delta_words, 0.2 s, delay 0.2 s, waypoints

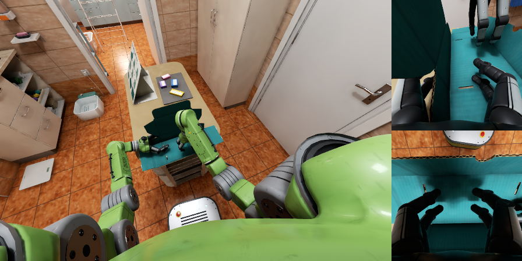R -42 699 352, 0 100 0, -93 0 -38, 57, tips 18 -36 147, 18 37 147, -18 36 147, -18 -36 147. L -190 707 381, 88 33 35, 32 16 -94, 59, tips 18 38 147, 18 -37 147, -18 -39 147, -18 39 146. Base. Head -14 57. Camera 1602, 0 84 55, 100 0 0

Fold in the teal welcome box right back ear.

R right 14 up 45 away 17 tipaway 0 close 20t500512500i500488500m500488500r500512500 L right 2 down 10 near 2 tipleft 1 close 4t500499500i500504500m500500500r500499501 B500500500
